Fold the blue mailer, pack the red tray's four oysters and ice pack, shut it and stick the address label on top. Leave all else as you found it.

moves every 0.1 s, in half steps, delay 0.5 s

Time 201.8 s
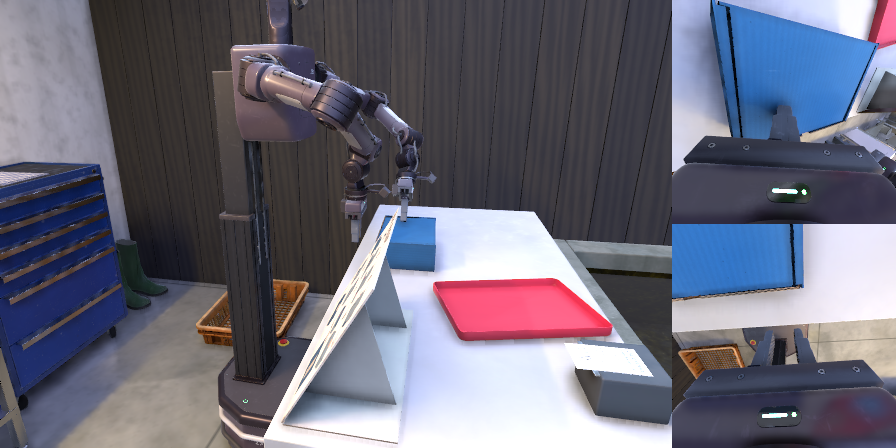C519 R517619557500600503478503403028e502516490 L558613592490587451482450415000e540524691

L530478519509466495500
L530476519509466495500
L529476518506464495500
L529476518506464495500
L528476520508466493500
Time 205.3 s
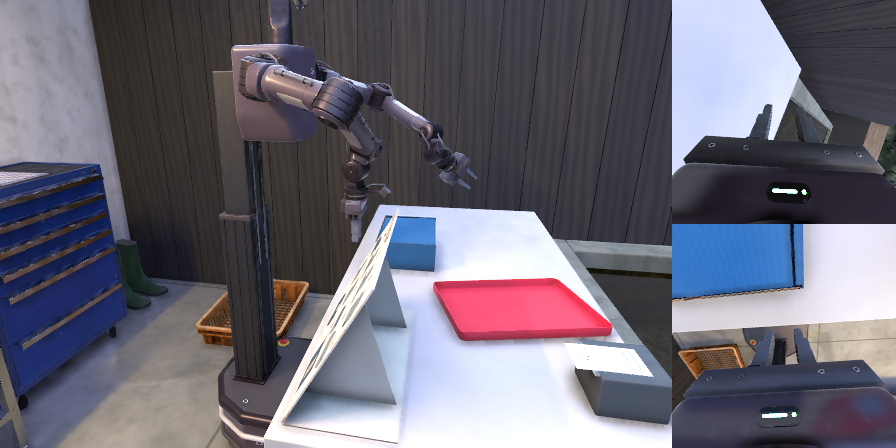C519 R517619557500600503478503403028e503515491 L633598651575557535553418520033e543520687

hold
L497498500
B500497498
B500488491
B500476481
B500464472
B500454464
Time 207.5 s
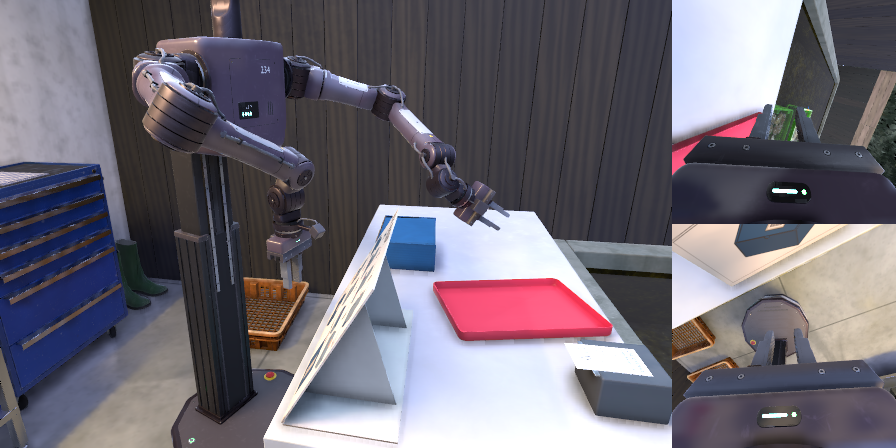C519 R475619480502600503447504415028e440515423 L618599531583554511554416506033e543520594

B536452452
B538451451
B537452452
B534455454
B530461459
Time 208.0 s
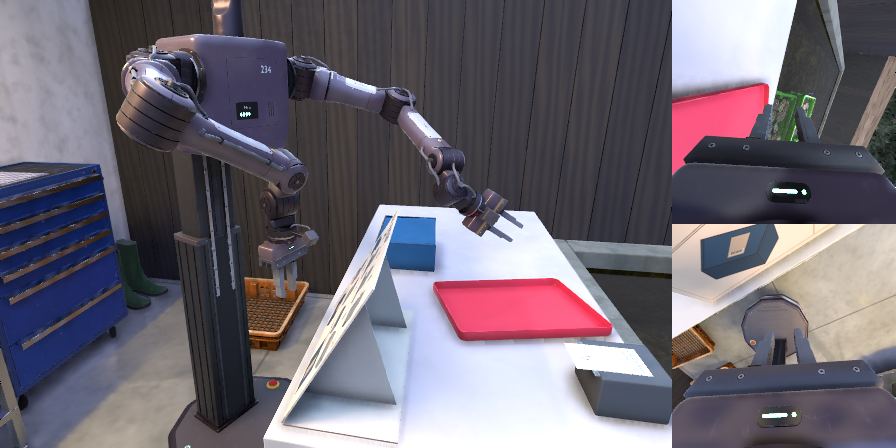C519 R471619460501600503439503420028e426515402 L618599498584555502555416502033e549521560

B524469467
B518477477
B510487487
hold
hold
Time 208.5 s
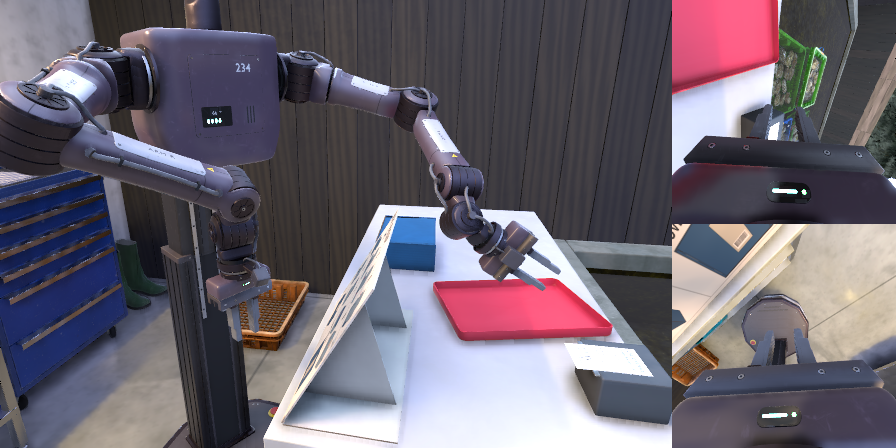C519 R454619420502600503426503433028e402515372 L606599431583555488554416492033e550520507

hold
hold
hold
hold
hold
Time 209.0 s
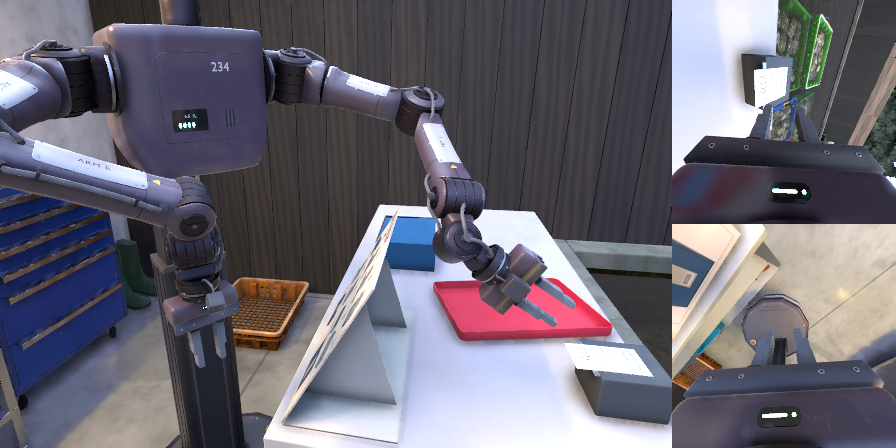C519 R447619408503600503422504437028e395515365 L599599409582554483553416488033e549520494

hold
hold
hold
L503524500498504504500
L506552498498508507500
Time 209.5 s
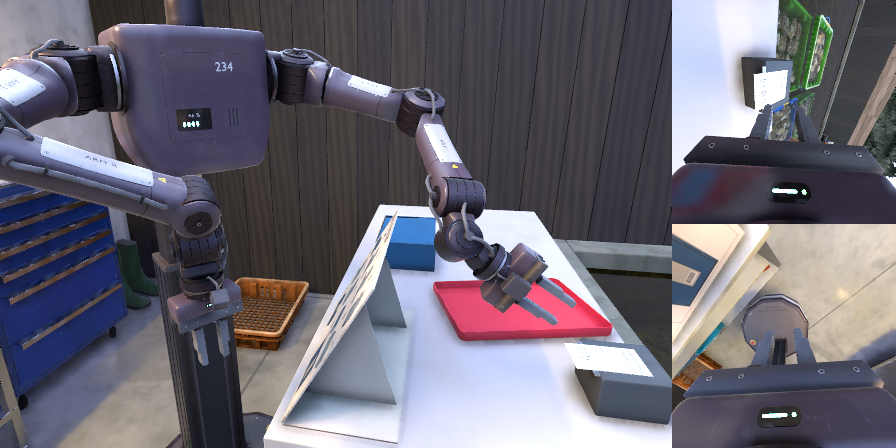C519 R447619408502600502422503438028e395515365 L600599409582554482553416488033e549520493

L501560502500502500500
L495552507500494494500
L491530505
hold
L497498503
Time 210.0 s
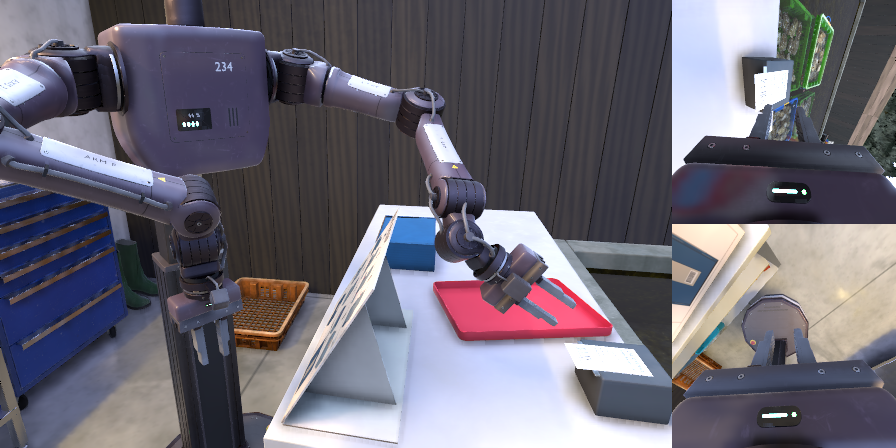C519 R447619409502600502422503437028e395515365 L601603410581556481555417488033e548522493

hold
L500498500
L506502498
L513506497
L523514496
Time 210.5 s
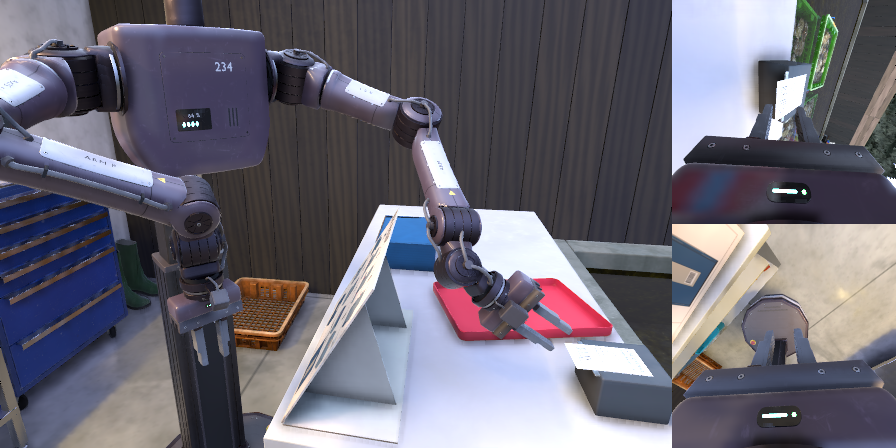C519 R447619408502600502422503437028e395515365 L600612410582555482554416489033e546526489

L530520492
L532520494502498499500
L524516495
L516510497
L510504499
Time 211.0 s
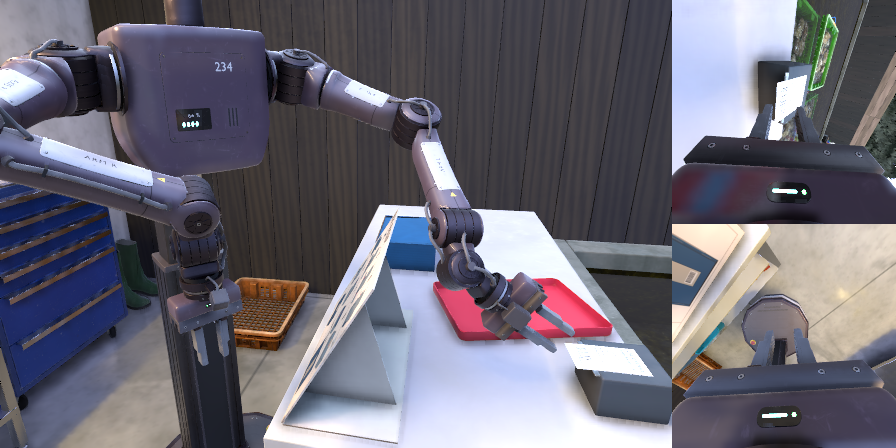C519 R447619408502600502422503437028e395515365 L603614409582555482554416489033e545527487

hold
hold
L496498501499500498467
hold
hold
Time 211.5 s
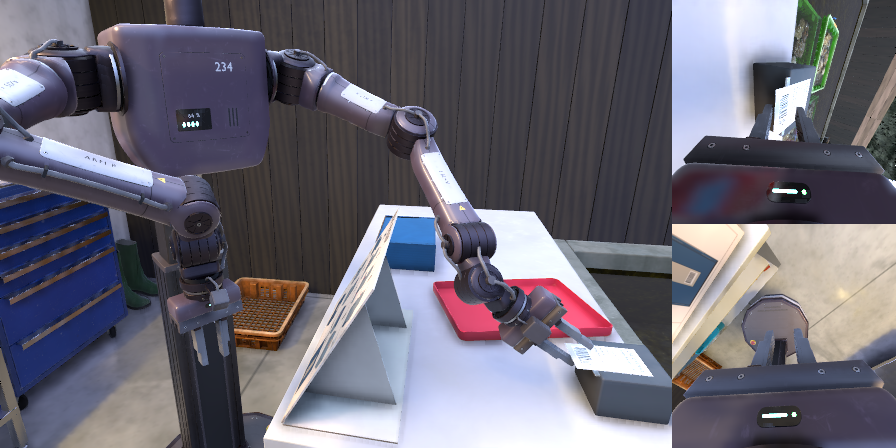C519 R447619408502600502422503437028e395515365 L610619408582555483553416489033e542530482

L498496501
hold
hold
hold
hold
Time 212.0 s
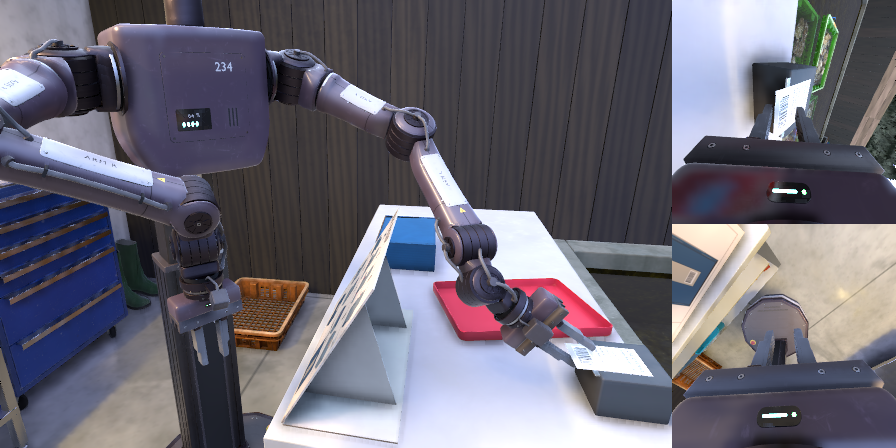C519 R447619408502600502422503437028e395515365 L610619408582554483553416489033e542531482

hold
L494504502
L494496502
L493478504
L493456504e516472512
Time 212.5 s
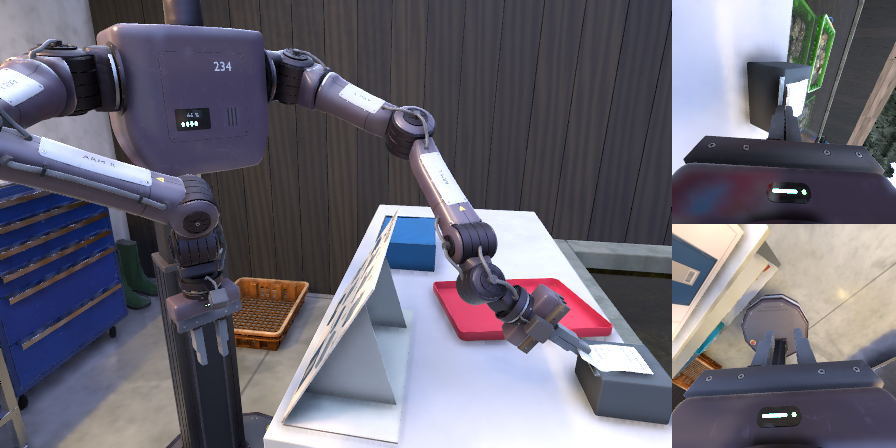C519 R447619408502600502422503437028e395515365 L611617407583552483551415490000e542530482

L491434505500500503500
L485424505
L481424509500504500500
L475432511501508502500
L465444517503514503500
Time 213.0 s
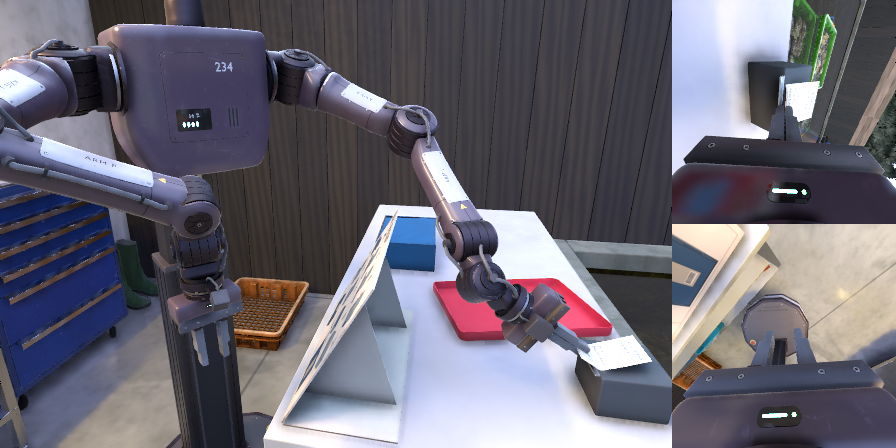C519 R448619408502600502422503437028e395515365 L611615408583554483553416489000e544527484

L454456524505522503500
L444466530507528505500
L439474534507530505500e508460564
L439478534505532503500
L441478530504534505500
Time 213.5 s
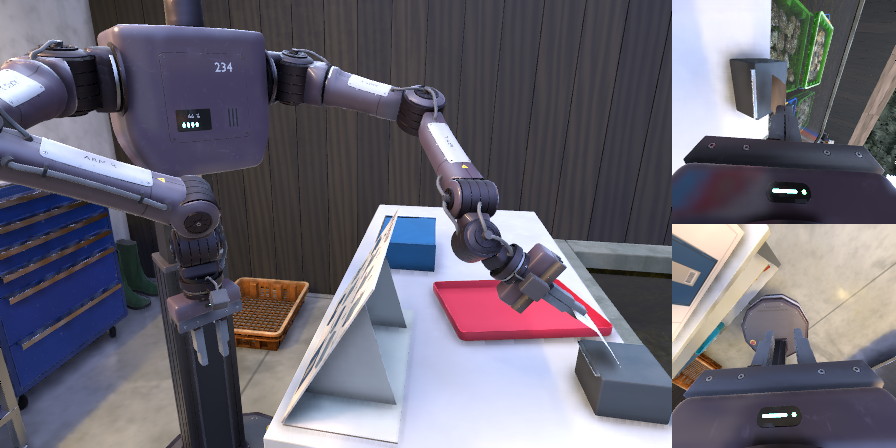C519 R447619408502600502422503437028e395515365 L606596410581555479554417486000e550517497

L444480527504534505500
L452480523501534502500
L460480518497534500500
L465482515496532501500
L468482512494532500500
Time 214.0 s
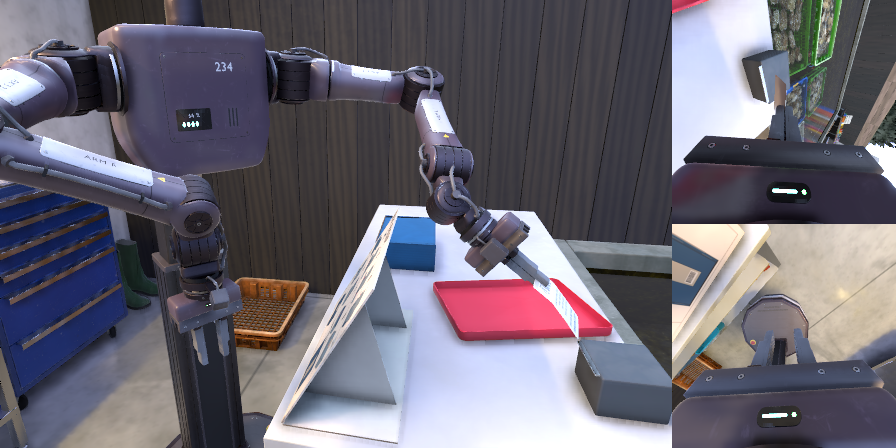C519 R447619409502600502422503437028e395515365 L590588418570560461550420467000e551507517

L472482508493534498500
L477484507490534498500
L478486508490532498500
L482488507493524498500
L487490503496516498500
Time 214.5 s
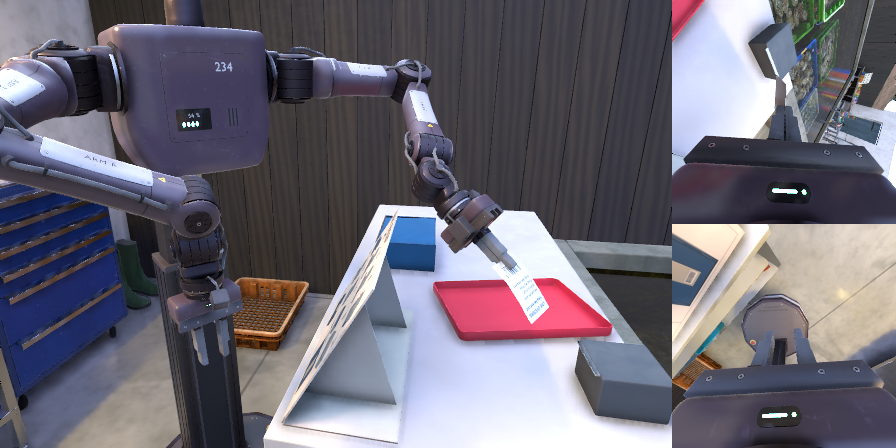C519 R447619409502600502422503437028e395515365 L579583423554561441539421453000e546504536

hold
L496498501
L497498500500500500500
hold
L497498503
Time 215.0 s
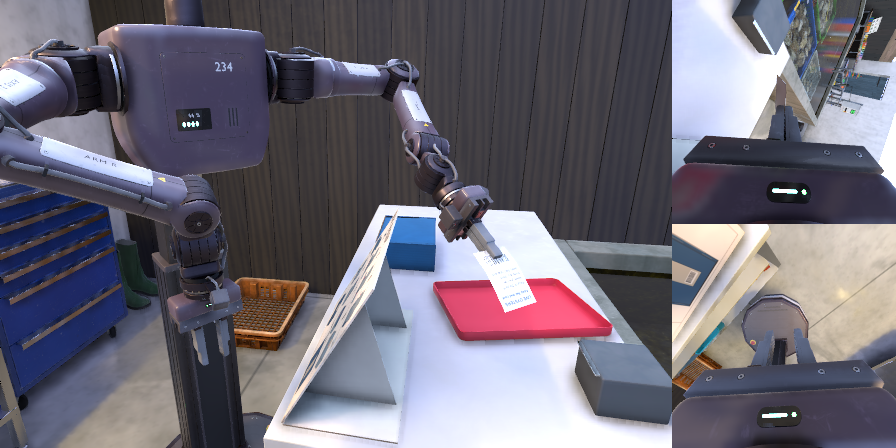C519 R448619409502600502422503437028e395515365 L574580425536555425524416451000e542504545

B500500505
B499501514
B497503526
B496504536
B496505544
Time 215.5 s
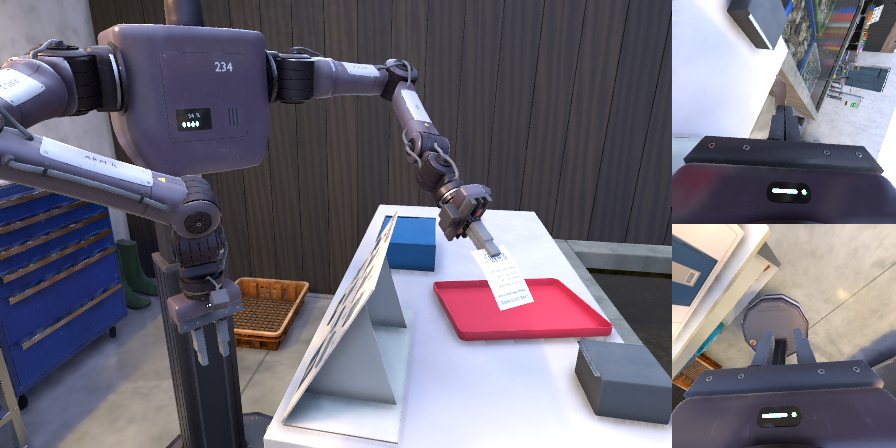C519 R447619408502600502422503437028e395515365 L574579425535554424523416451000e542504545

B495505552
B494506560
B493506567
B493507572
B493507575
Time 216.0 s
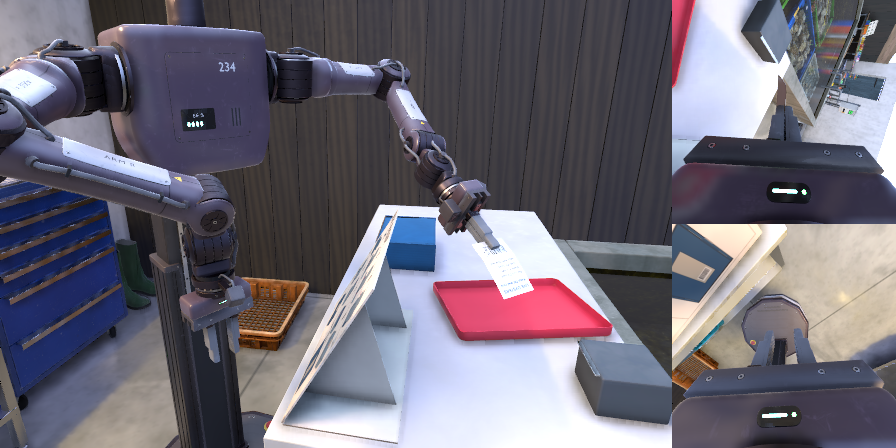C519 R454619413502600503428503431028e408515365 L578579441542555427527416453000e535504560

L497498500 B492507578
B492507579
B492508578
B493508576
B493507574
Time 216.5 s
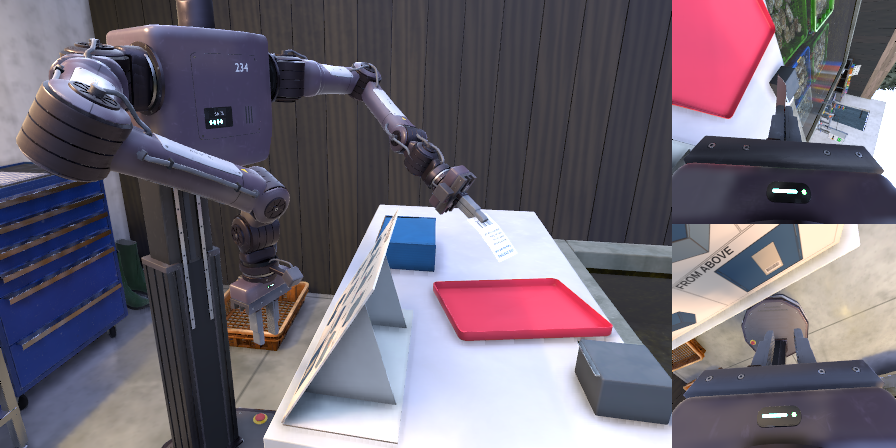C519 R472619428501600503447503415028e440515371 L585579486558554440538416461000e513504591

B493506569
B493506563
B494506556
B496505548
B497504539
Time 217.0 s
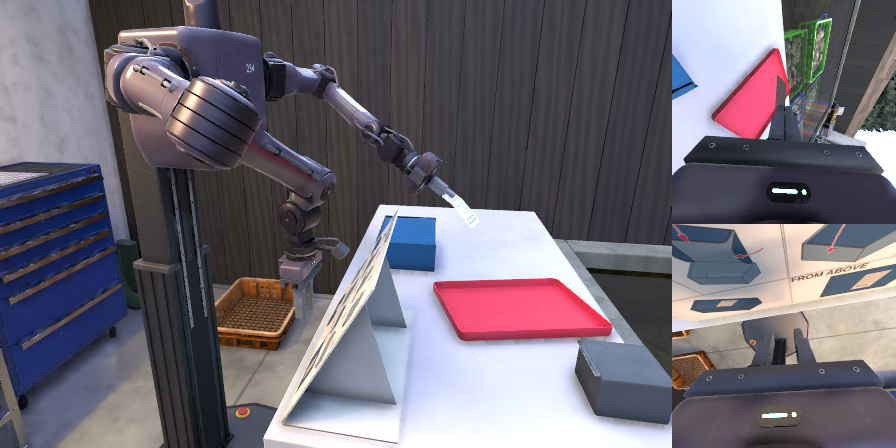C519 R487619451500600503475503403028e474515387 L579579540573554459548416474000e479504619

B497503530
B498502520
B499501509
hold
hold
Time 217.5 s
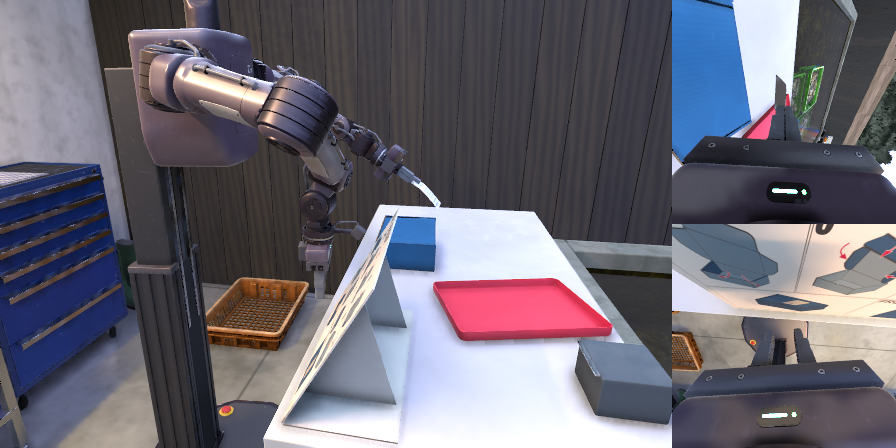C519 R493619471500600503496503400028e493515404 L564579577581554476552416485000e451504632

hold
hold
hold
L495514488
L492534475500498500500
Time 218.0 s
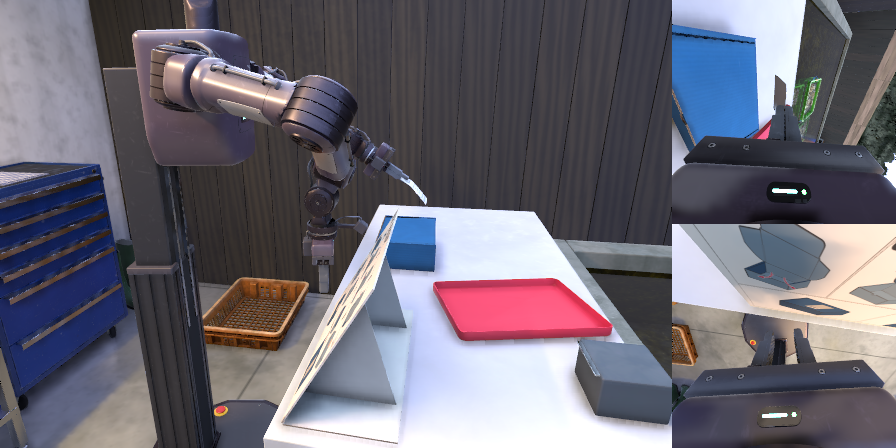C519 R494619475500600503501503400028e496515407 L559579585582554480553416487000e446504634

L490556461
L489572457500496500500
L489570469
L490560485
L486546496
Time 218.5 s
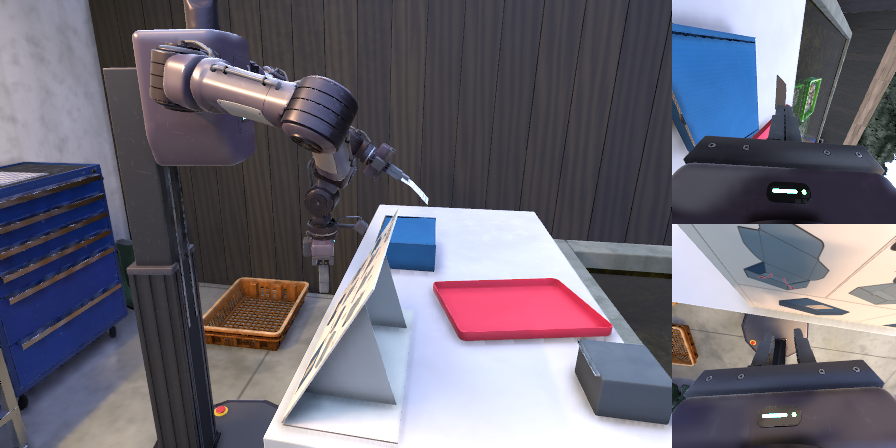C519 R494619475500600503501503400028e496515407 L559582583582555481553416487000e448505633

L480538501
L479532503
L480530501
L483528502
L486526502
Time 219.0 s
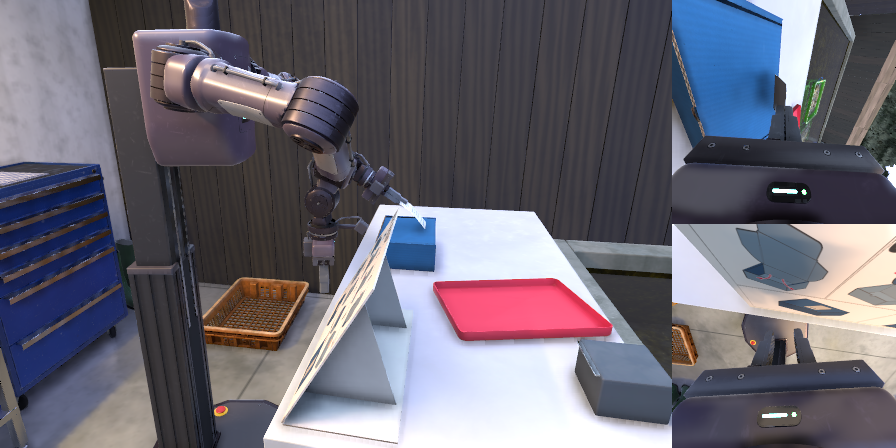C519 R495619475500600503501503400028e496515407 L557600576582555482554416489000e460511630

L490520501
L492514499502500499516
hold
L497500497500500500500
hold
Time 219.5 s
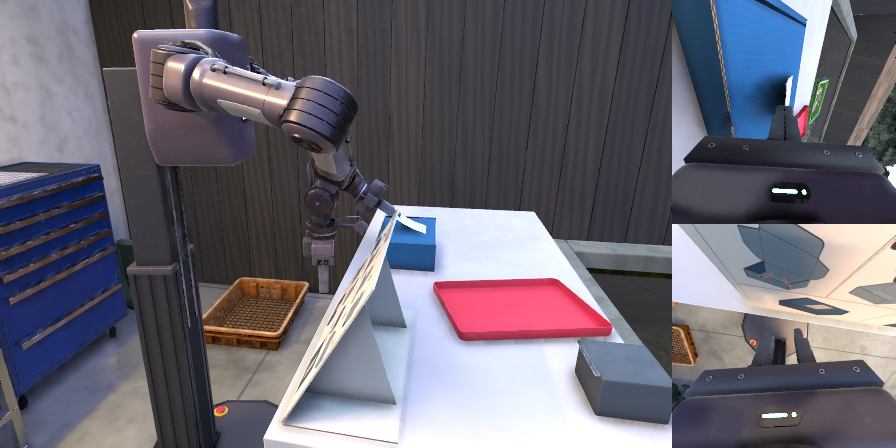C519 R494619475500600503501503400028e496515407 L552609577582555482553416489000e462514628

L496496498
L487494501
L479492503
L470488505501500504500
L471486504502500509500
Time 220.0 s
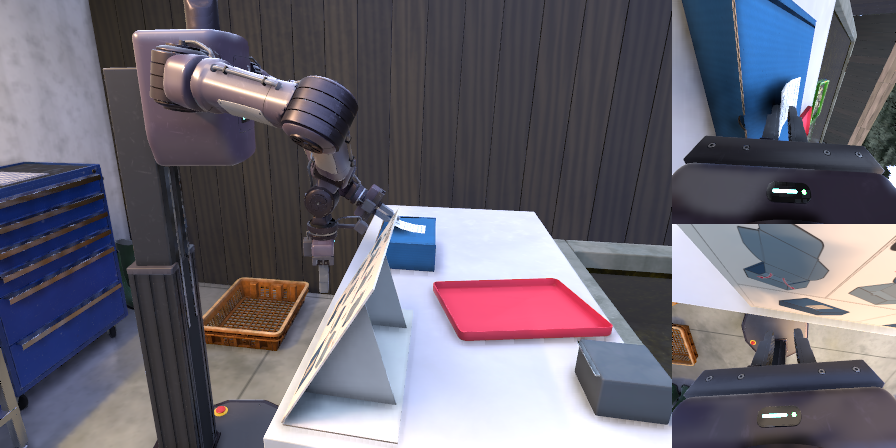C519 R494619475500600503501503400028e496515407 L551612577582554482553416488016e463516628

L492484499504500517500
L512484495507500526500
L522482492506500532500
L523484493506500532500
L522488494508500533500
